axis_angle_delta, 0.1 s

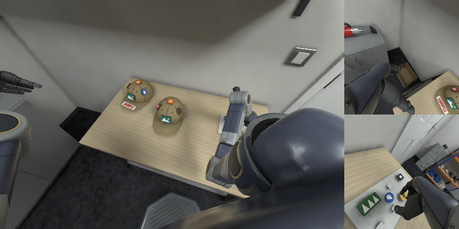R 279 -565 71, 4 4 -100, -49 -87 -6, 20, tips 15 22 124, 15 72 126, 6 43 73, -10 40 65, -21 39 60. L 758 269 315, 7 -64 -77, -79 -51 35, 96, tips 15 12 123, 21 -106 124, 4 -106 125, -13 -107 122, -28 -104 102. Base. Head -28 53. Camera 100 -35 696, 53 -28 -80, -47 -88 0

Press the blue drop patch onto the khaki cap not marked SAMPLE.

right position: -0.3 -0.3 0.1; rotation: 0.09 -0.28 0.96 9.4; gripper: 2.2; thumb: 0.0 -0.2 0.0; index: 0.0 0.1 0.0; middle: 0.0 0.0 0.1; ring: 0.0 0.0 0.0; little: 0.0 0.0 0.0
left position: 0.0 0.0 0.0
base: 0.0 0.0 0.0
head: 0.1 -0.2
